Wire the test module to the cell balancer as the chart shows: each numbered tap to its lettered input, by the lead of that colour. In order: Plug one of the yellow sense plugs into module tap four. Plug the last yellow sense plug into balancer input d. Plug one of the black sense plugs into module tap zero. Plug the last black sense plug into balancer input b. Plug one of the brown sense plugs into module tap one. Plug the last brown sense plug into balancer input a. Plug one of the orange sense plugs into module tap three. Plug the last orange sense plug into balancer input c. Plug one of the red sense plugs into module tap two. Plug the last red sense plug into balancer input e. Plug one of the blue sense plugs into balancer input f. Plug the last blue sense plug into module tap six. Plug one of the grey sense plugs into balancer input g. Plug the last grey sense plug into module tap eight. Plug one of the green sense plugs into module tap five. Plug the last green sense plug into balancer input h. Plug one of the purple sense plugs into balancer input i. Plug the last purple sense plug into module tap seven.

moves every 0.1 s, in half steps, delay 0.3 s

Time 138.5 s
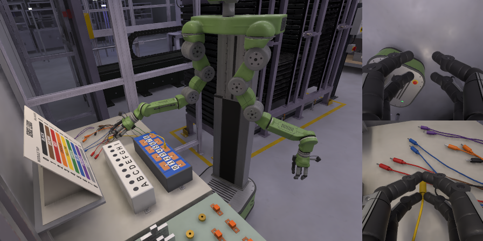C529 R382671524419552472467499594000t518495646i518506647m482508647r482491647e504634573 L654729480500600500479500402026t518521647i518479647m482479647r482521647e590637512

R484466480515442480500
R485468481516442481500
R486472483519442482500
R489472481521442485500
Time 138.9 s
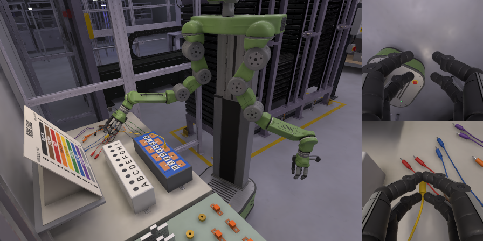C529 R378664518444566451434499575000t518495646i518506647m482508647r482491647e490627570 L654729480500600500479500402026t518521647i518479647m482479647r482521647e590637512

R494474480521442488500
R500474476523442491500
R506474469524440493500
R513476462524440496500
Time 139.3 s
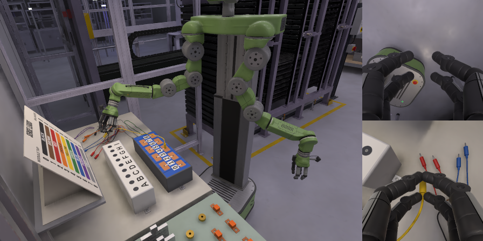C529 R376658513477580444407499537000t518495646i518506647m482508647r482491647e465614565 L654729480500600500479500402026t518521647i518479647m482479647r482521647e590637512

R519476458523442499500
R527478455524442503500
R533478453522442504500
R538482449522442507500
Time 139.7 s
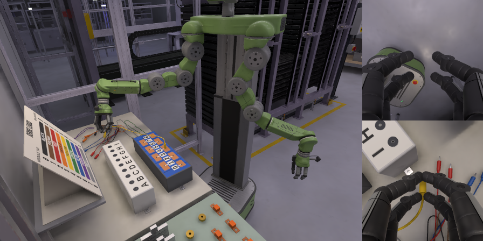C529 R379654505502589454400500495000t518495646i518506647m482508647r482491647e451600557 L654729480500600500479500402026t518521647i518479647m482479647r482521647e590637512

R540482448520444508500
R544482448520444511500
R547482445518444512500
R549484444516444513500
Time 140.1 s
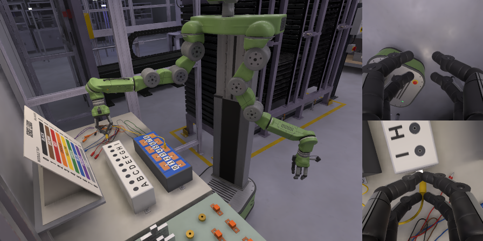C529 R386650495514595472411499454000t518495646i518506647m482508647r482491647e447592546 L654729480500600500479500402026t518521647i518479647m482479647r482521647e590637512

R549486444515444514500
R550488446514444517500
R549488444512444518500
R551488443510444518500
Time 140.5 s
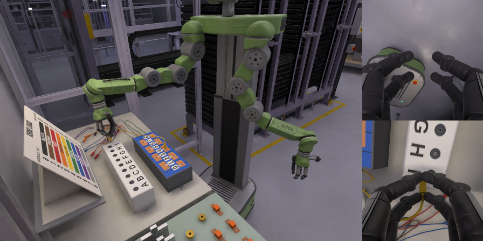C529 R394648485513598488433500426000t518495646i518506647m482508647r482491647e450589537 L654729480500600500479500402026t518521647i518479647m482479647r482521647e590637512

R551488443506446520500
R552490442505444521500
R551492440502444520500
R550494439502444520500
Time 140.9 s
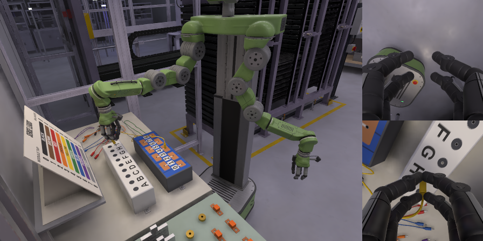C529 R405645472501600500473500404000t518495646i518506647m482508647r482491647e460591526 L654729480500600500479500402026t518521647i518479647m482479647r482521647e590637512

R548496440500444522500
R547498438496444522500
R547500438493442522500
R547500438490442521500
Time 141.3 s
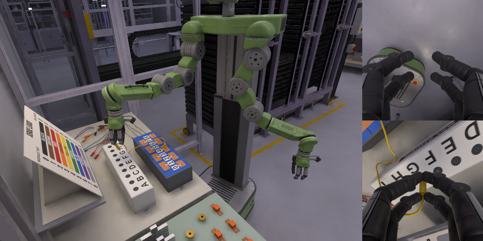C529 R414644460488599499508500400000t518495646i518506647m482508647r482491647e467595522 L654729480500600500479500402026t518521647i518479647m482479647r482521647e590637512

R542502442488442521500
R531504454486448519500
R521506466487456516500
R509504474489472512500
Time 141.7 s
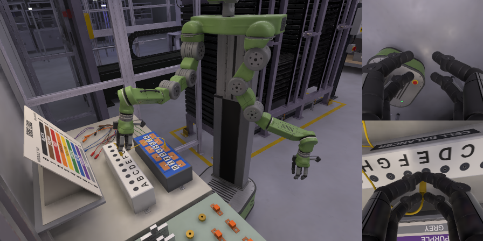C529 R424644445474595484553500415000t518495646i518506647m482508647r482491647e478604519 L654729480500600500479500402026t518521647i518479647m482479647r482521647e590637512

R504504481491486508500
R501500487
R501502497
hold
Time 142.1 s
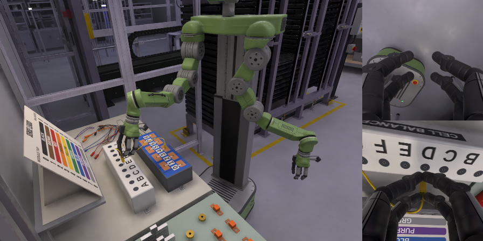C529 R427645439470591472570501428000t518495646i518506647m482508647r482491647e481609521 L654729480500600500479500402026t518521647i518479647m482479647r482521647e590637512

hold
hold
hold
R501498504
R499498506
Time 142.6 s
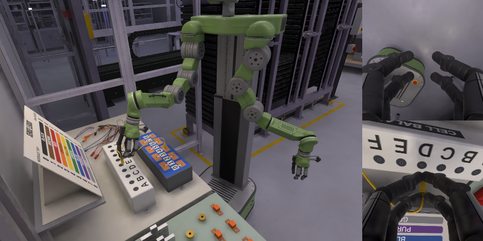C529 R427646437470591470570500429000t518495646i518506647m482508647r482491647e481610521 L654729480500600500479500402026t518521647i518479647m482479647r482521647e590637512

hold
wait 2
R501508502
R501518502
R499526503
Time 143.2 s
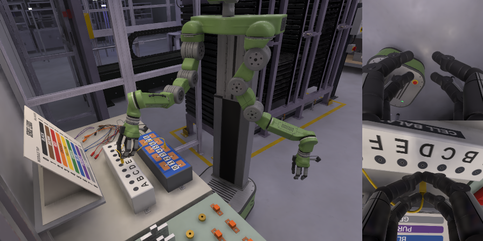C529 R427646438470591470570500429000t518495646i518506647m482508647r482491647e481610521 L654729480500600500479500402026t518521647i518479647m482479647r482521647e590637512

R499526503500498500500
R499522503
R499514503
R499510503
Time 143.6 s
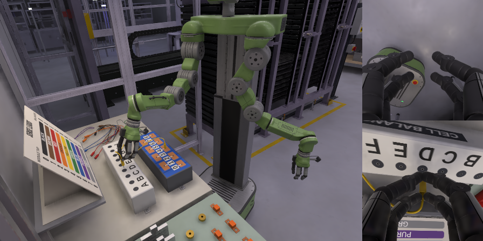C529 R427650437470591470570500429000t518495646i518506647m482508647r482491647e481611522 L654729480500600500479500402026t518521647i518479647m482479647r482521647e590637512

R501512504
R502512503
R501510502r500514494
R501510502
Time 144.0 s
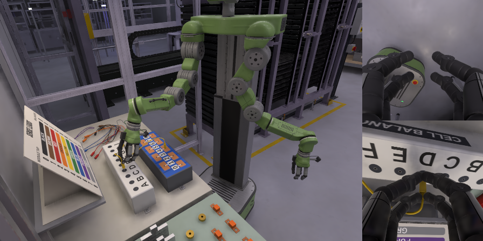C529 R426653438470591470571500429000t518495646i518506647m482508647r482491647e482613522 L654729480500600500479500402026t518521647i518479647m482479647r482521647e590637512

hold
hold
hold
R501512504t500514493i500479489m500479489r500520490
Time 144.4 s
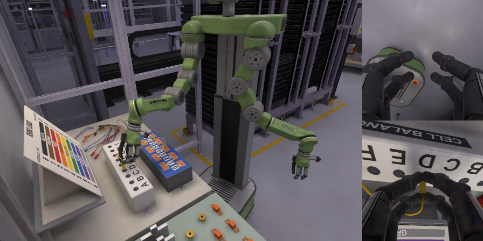C529 R427654437470590470571500429000t518495646i518506647m482508647r482491646e482613523 L654729480500600500479500402026t518521647i518479647m482479647r482521647e590637512

R501518504t500516492i500477487m500476487r500523488
R501524504i500476487m500476487
R499526503m500476487
R501532504
R501536504
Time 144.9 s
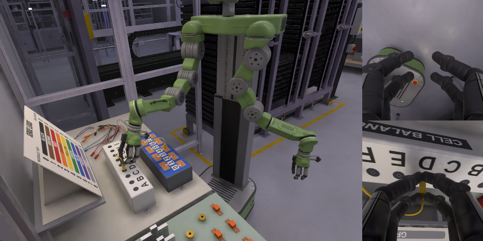C529 R427656437470590470571500429000t518495646i518505647m482508647r482492646e482614523 L654729480500600500479500402026t518521647i518479647m482479647r482521647e590637512

hold
hold
hold
R498532504
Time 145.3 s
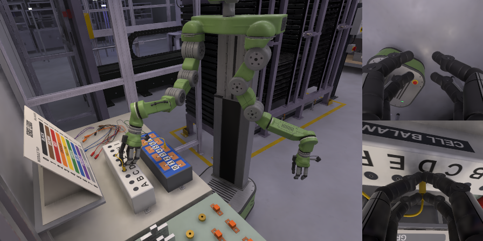C529 R427658437469590469571500429000t518495646i518505647m482508646r482491646e482615523 L654729480500600500479500402026t518521647i518479647m482479647r482521647e590637512

R498536504
R498538504
hold
hold
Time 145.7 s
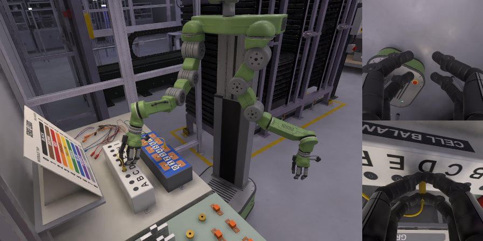C529 R427658437468589468571500429000t518495646i518505647m482508646r482491646e482615523 L654729480500600500479500402026t518521647i518479647m482479647r482521647e590637512

R499526503t500513493i500479489m500479490r500521490
R499516503t500504496i500491494m500491495r500510495
R499508503t500493500i500505499m500504500r500498500
R501500504t500490500i500511500m500509501r500493501
R504494512502502496500m500509501r500492501
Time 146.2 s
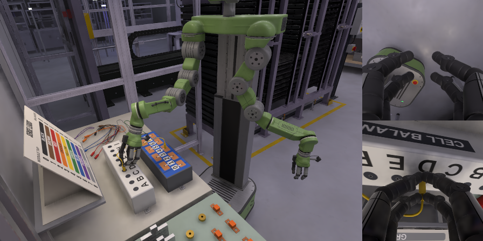C529 R427658437468589468571500429000t518495646i518505647m482507646r482491646e482615523 L655729480500600500479500402026t518521647i518479647m482479647r482521647e590637512

R505490525501504497500m500508501r500493501
R505486550498514494500m500503500r500497500
R499486569496524491500m500499500r500500501
R476490568494536485500m500499500r500501500
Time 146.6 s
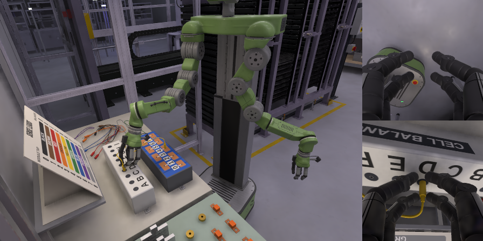C529 R427658438470591470571500429011t518486646i518513646m482514646r482486646e482615523 L654729480500600500479500402026t518521647i518479647m482479647r482521647e590637512

R457494557492544481500m500499500
R453498537490544482500
R464500522491540484500
R481498511493530490500e486498497 Le500498500
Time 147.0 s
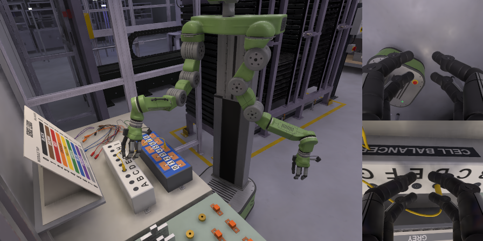C529 R426655450471592472558494419016t518484646i518516647m482516647r482483647e483618530 L654729480500600500479500402026t518521647i518479647m482479647r482521647e590637512

R493496505495518493500
R501498502498508497500
hold
hold
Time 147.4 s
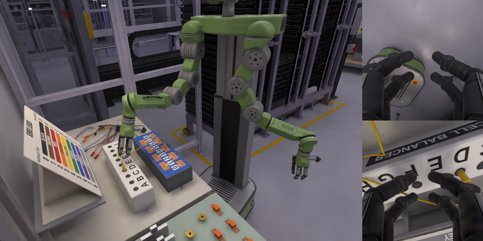C529 R418655455474593474531483406016t518484646i518516647m482516647r482484647e479617531 L654729480501600500479500402026t518521647i518479647m482479647r482521647e590637511

hold
hold
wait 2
R503498501
hold
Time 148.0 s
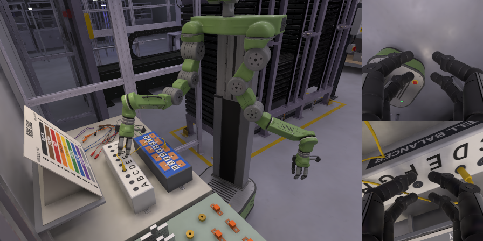C529 R418655455474593474529482406016t518484646i518516647m482516647r482484647e479617531 L654729480500600500479500402026t518521647i518479647m482479647r482521647e590637511

R501500502
R499500503
B500499500
B499492500
B496479501
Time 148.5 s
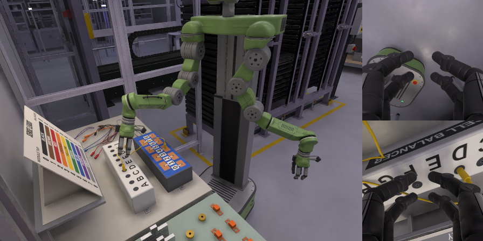C529 R419655454474593474529482406016t518484646i518516647m482516647r482484647e479617531 L654729480500600500479500402026t518521647i518479647m482479647r482521647e590637511

B493465501
B491453501
B490444501
B489440501
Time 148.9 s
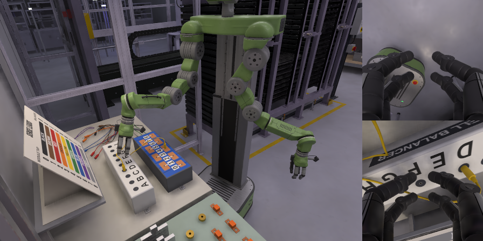C529 R416655457474593475529483406016t518484646i518516647m482516647r482484647e476617534 L651730483500600501479501402026t518521647i518479647m482479647r482521647e588637514

B489442501
B490449501
B492459501
B495473501
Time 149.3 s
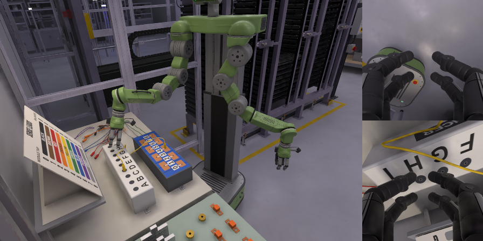C529 R400655477475593474529482406016t518484646i518516647m482516647r482484647e462617551 L635728503501600500480500402026t518521647i518479647m482479647r482521647e573637532

B498487500
hold
hold
hold
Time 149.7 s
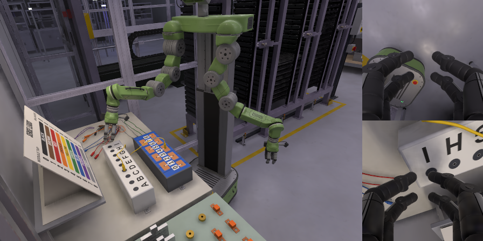C529 R390655488475593474529481406016t518484646i518516647m482516647r482484647e451617564 L626728515501600499480500402026t518521647i518479647m482479647r482521647e562637545

hold
hold
hold
hold
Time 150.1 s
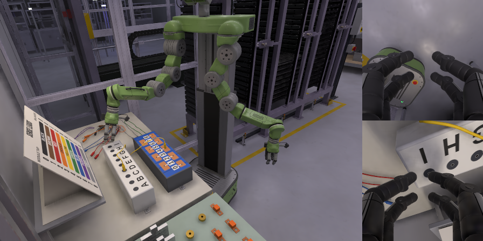C529 R391655487474593474529482406016t518484646i518516647m482516647r482484647e450617565 L626729514500600500480500402026t518521647i518479647m482479647r482521647e562637546

hold
hold
Rt500497501i500502501m500502501r500498501
Rt500485505i500515504m500515504r500486504
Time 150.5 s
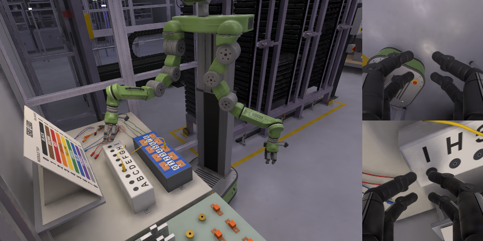C529 R390655488474593474529482406016t518484646i518516647m482516647r482484647e450617565 L626729515500600500480500402026t518521647i518479647m482479647r482521647e562637546

Rt500468506i500535505m500535505r500465505
Rt500451500i500549500m500549500r500451500
Rt500458496i500543496m500543496r500457496
Rt500474494
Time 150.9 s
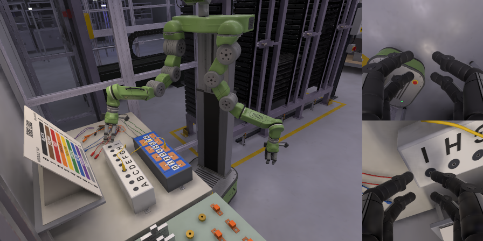C529 R391655488474593474529482406046t518469651i518531651m482531651r482470651e450617565 L626729515500600500480500402026t518521647i518479647m482479647r482521647e562637546

hold
hold
Rr500498499
hold
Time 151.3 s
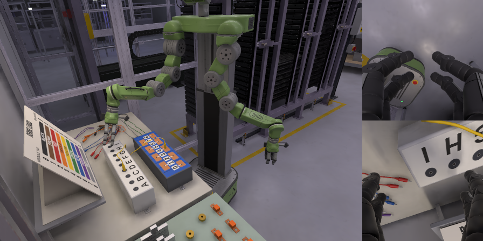C529 R391655488474593474529482406126t518427647i518572648m482572648r482429648e450617565 L626729515500600500480500402026t518521647i518479647m482479647r482521647e562637546

R499498506500502500500t500511500i500496499m500495499r500504499
R497498509501508497500t500513500i500490499m500490499r500510500
R493498517503520493500t500512500i500489500m500489500r500512500
R491496526505534489500t500507500i500489500m500489500r500512500
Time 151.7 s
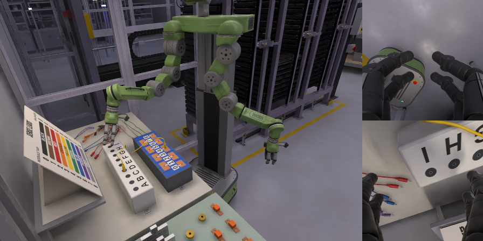C529 R391655488474593474529482406126t518429647i518572647m482572647r482427647e450617565 L626729515500600500480500402026t518521647i518479647m482479647r482521647e562637546

R488494532505546487500t500506500i500488500m500488500r500511500
R486496536505556482500t500505500i500489500m500489500r500511500
R484500540504562478500t500505500i500489500m500489500r500512500
R484504540501564477500t500506500i500489498m500489498r500512498
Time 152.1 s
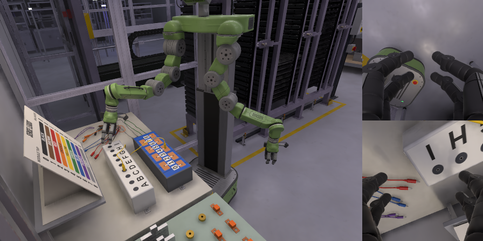C529 R389655493476595482506483402099t518442647i518557647m482557647r482443647e448614564 L626729515500600500480500402026t518521647i518479647m482479647r482521647e562637546

R484510540499564477500t500507500i500489494m500489494r500512493
R481518540497562478500t500508500i500488488m500488488r500512487
R481524542495562479500t500508497i500488486m500488486r500512486
R481528542491562480500t500509494i500489490m500489490r500510491
